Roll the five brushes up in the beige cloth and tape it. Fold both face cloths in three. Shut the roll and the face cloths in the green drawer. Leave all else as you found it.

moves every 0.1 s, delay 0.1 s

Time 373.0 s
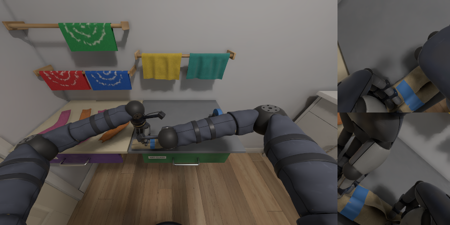C539 R497622341500600508500492600000t515537624i516557625m506543573r490541565l479540559e576559314 L472621340500591458500458409008t515465624i521442625m504441625r488441622l472439609e400577301 E500539

R500497500t500498500i500502500e501496500 L500497500t500511500i500488500m500489500r500489500l499489500
R500493500t500494500i499506500m500500501r500500501e500493501 L500494500t500515500i500485500m501488500r500489500l500485500
R500490501501500501500t500491500i499509500e502493500 L499490501501500500500i500488500m500488500r500490500l500489500e498495501
R501485503502500502500t500492500i499508500e505493499 L497484503504500499500r500493500l501494500
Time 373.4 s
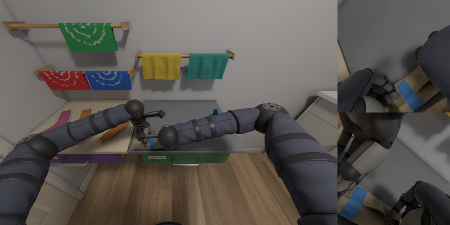C539 R497619341500600509500491600007t515531624i515562625m506544574r490541566l479540559e576556314 L472618340500591458500458409035t515478624i521428625m504429625r488429622l472425609e400575302 E500539

R502479506503500502500e508490498 L494477506507500498500m500497500r500496500
R502475509504499503500e509488497 L492475508510499497500
R502470513505499504500e511485496 L489470512513498496500e484488491
R502468516505498504500 L489468514515498496500
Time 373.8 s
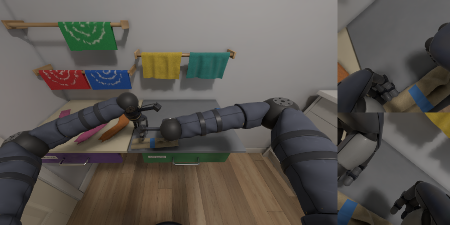C539 R498608345495599514500486599013t515527624i515566625m506544574r490541566l479540559e580550313 L468607344505596472500472404039t515480624i521426625m504426625r488425622l472423609e395570299 E500539

R500467519506498504500 L490467516515498497500
R499469521506497504500 L490469518515498497500
R498467524506496504500 L490468521515498497500
R498468525506496504500e507487496 L491468522515497497500
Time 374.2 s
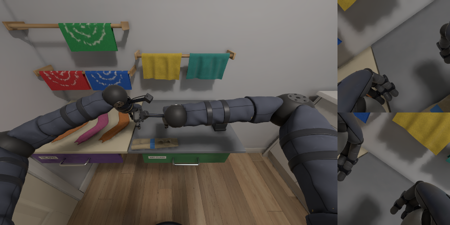C539 R497594355489597523496477597014t515527624i515567625m506544574r490541566l479540559e584547311 L464593353510599495502495400039t515480624i521426625m504426625r488425622l472423609e390566296 E500539

R497467525506496505500e506487496 L491468522515497498500
R497467525506496504500e504490497 L491468522515497498500
R498467525506496504500e504491497 L491468522515498497500
R498468525506495504500 L491469522515498497500
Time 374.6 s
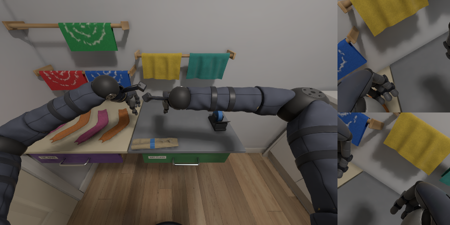C539 R495580366482594530492468595014t515527624i515567625m506544574r490541566l479540559e586541310 L461579364514597518506517402039t515480624i521426625m504426625r488425622l472423609e388563295 E500539

R497468524506495504500 L491470521515497497500
R497470523506496504500 L492471520514497498500
R498473521505497504500 L493474518513498498500
R499479516504498503500 L495481514510498498500
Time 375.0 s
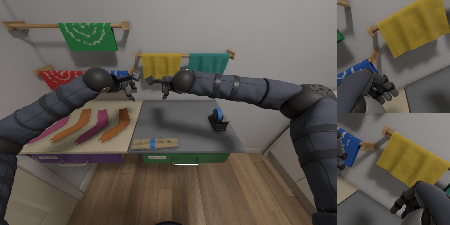C539 R494567377474590536488460591014t515527624i515567625m506544574r490541566l479540559e586539310 L457566374516591538511537408039t515480624i521426625m504426625r488425622l472423609e387562294 E500539

R499487510503498502500 L496488509507498499500
R499493505 L498494504
hold
hold
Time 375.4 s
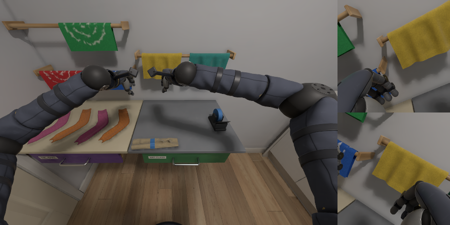C539 R494563379472588538487458590014t515527624i515567625m506544574r490541566l479540559e586539310 L456563376516588544513542410039t515480624i521426625m504426625r488425622l472423609e387562294 E500539

hold
Rt500498501i500503501m500500501
Rt500491502i500511502m499499510r500500503l500499501
Rt500478502i500524502m498512533r499500525l501497515
Rt501471500i503531499m497542547r496526550l499509538
Rt501471497m498555538r496552550l494542546
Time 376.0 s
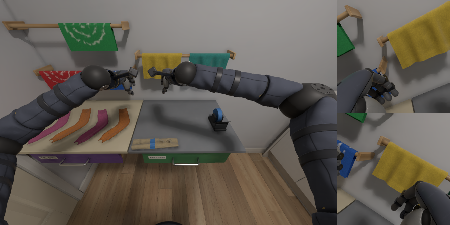C539 R494563379472588538487458590040t515511627i515585628m505548599r490538583l480536569e586539310 L456563376516588544513542410039t515480624i521426625m504426625r488425622l472423609e387562294 E500539

Ri505515497m500543516r498563527l492562527
Ri504507498m501522501r501535507l495550505
Rm500512499r501516498l499527493
Rr500507498
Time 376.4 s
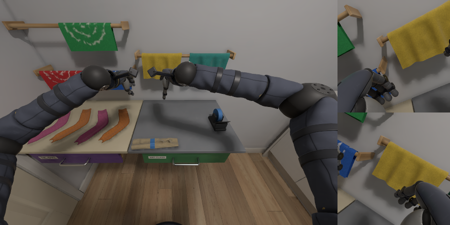C539 R494563379472588538487458590096t516488623i521604625m504600625r487600623l472598606e586539310 L456563376516588544513542410039t515480624i521426625m504426625r488425622l472423609e387562294 E500539

R500499500l500504497e500495499 L500498500e499496499
R500494500e500490499 L500493500e499490499
R500485499e500484500 L500485500e499484499
R500478499e500479500 L500478499e500479500
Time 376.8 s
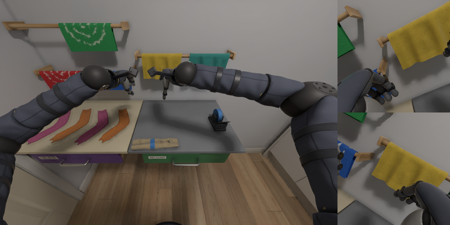C539 R494563379472588538487458590096t516488623i521604625m504606626r487606621l473601604e586537309 L456563376516588544513542410039t515480624i521426625m504426625r488425622l472423609e387560294 E500539

R500474499e500477500 L501474499e500477501
R500474500e499477500 L501474500e501477501
R500476500e500477500 L500476500e500478500
R500478500e500478500 L500478500e499479499
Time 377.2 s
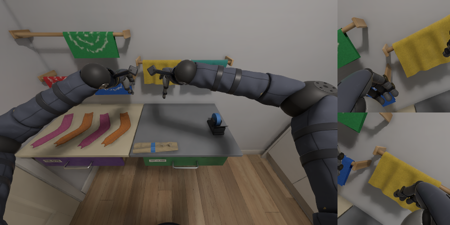C539 R494561379472588538487458590096t516488623i521604625m504606625r487606621l473601604e586536309 L456561376516588544513542410039t515480624i521426625m504426625r488425622l472423609e387560294 E500539

R500479500e500479500 L500480500e499479499
R501483500e500481500 L500484500e499481499
R501491500e501487500 L500490500e498487498
hold
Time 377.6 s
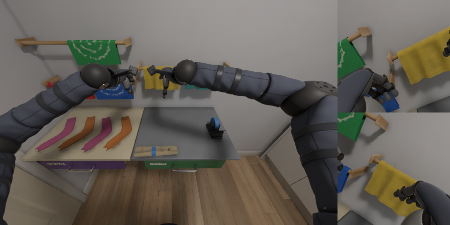C539 R494562379472588538487458590096t516488623i521604625m504606625r487606621l473601604e586537309 L456562376516588544513542410039t515480624i521426625m504426625r488425622l472423609e387561294 E500539

hold
hold
hold
hold
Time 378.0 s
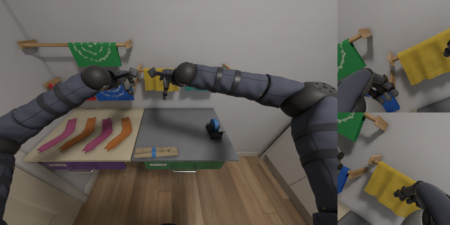C539 R494563379472588538487458590096t516488623i521604625m504606625r487606621l473601604e586538309 L456563376516588544513542410039t515480624i521426625m504426625r488425622l472423609e387561294 E500539

B504500497
B516500489
B531499479
B543499470
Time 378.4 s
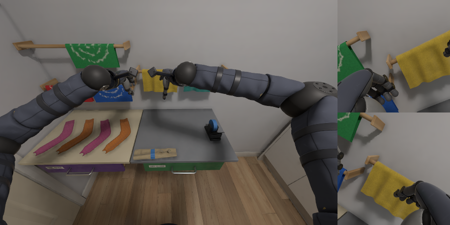C539 R494562380472588538487457589096t516488623i521604625m504606625r487606621l473601604e587538311 L456562377516588545513543411039t515480624i521426625m504426625r488425622l472423609e387561296 E500539

L503504507 B549499467
R502502503 B548499468
B540499472
B526499482
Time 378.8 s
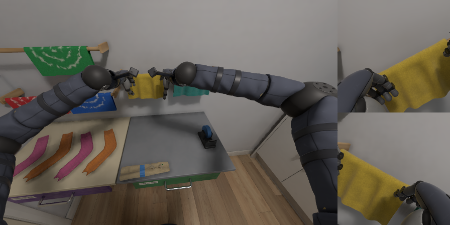C539 R494564379472589537487458590096t516488623i521604625m504606625r487606621l473601604e586538308 L456564376516589543513542410039t515480624i521426625m504426625r488425622l472423609e387561292 E500539

L499497495
R498497494
hold
hold
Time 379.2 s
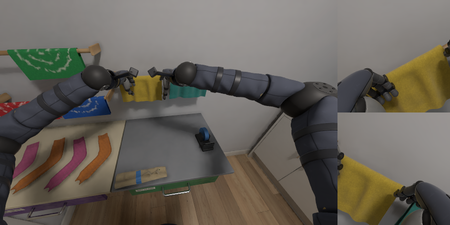C539 R494563379472588538487458590096t516488623i521604625m504606625r487606621l473601604e586538310 L456563377516588544513542410039t515480624i521426625m504426625r488425622l472423609e387561295 E500539

hold
hold
hold
R499498498
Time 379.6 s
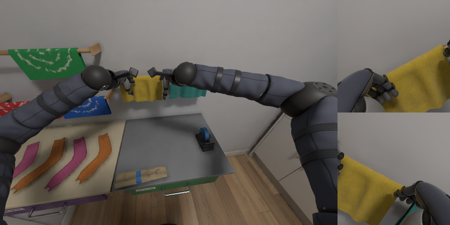C539 R494563379472588537487458590096t516488623i521604625m504606625r487606621l473601604e586538309 L456563376516588544513542410039t515480624i521426625m504426625r488425622l472423609e386561293 E500539

hold
hold
hold
hold
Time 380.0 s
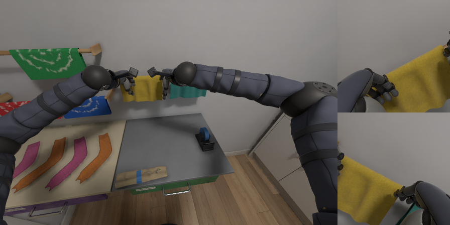C539 R494563379472588538487458590096t516488623i521604625m504606625r487606621l473601604e586538309 L456563376516588544513542410039t515480624i521426625m504426625r488425622l472423609e387561294 E500539

hold
hold
hold
hold
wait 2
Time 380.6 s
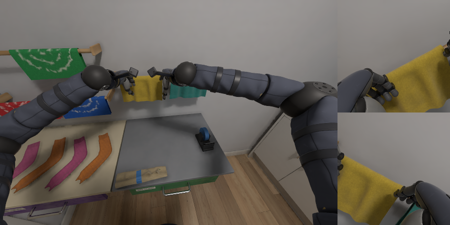C539 R494563379472588538487458590096t516488623i521604625m504606625r487606621l473601604e586538309 L456563376516588544513542410039t515480624i521426625m504426625r488425622l472423609e387561294 E500539

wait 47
R498500500t499508502i500497501m500497500r500496500l499496502 L499500500t500503500i500497500m500497500r500497500l500497500
R496500501501500500500t499516502i500489501m500489500r500487500l500489505 L497500500501500500500
R493500502502500500500t500515501i500489500m500488500r500487500l500488504 L494500501502500500500
R490501502502500500500t500510500i500491499m500489500r500487500l500488502 L492500501502500500500
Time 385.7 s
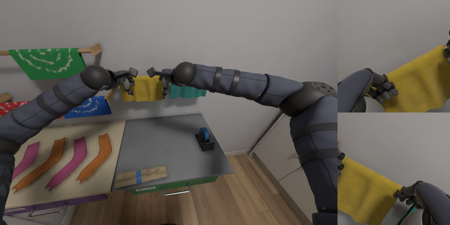C539 R493563380472588538487457589083t515499625i521595626m504599626r487597621l473592608e584538310 L455563377516588545513543411044t514483624i521423625m504423625r488423622l472421609e386562293 E500539

R488501503502500501500t500508499i500492499m500488500r500487500 L491501501502500500500
R488500503503500501500t500511500i500488500m500488500r500487500l500495500 L490500501503500500500
R487500503503500500500t500510500i500488500m500488500r500495500l500497500 L490500501503500501500
R487500503503500500500t500503500i500498500m500500499r500497500l500499500 L491501501502500501500
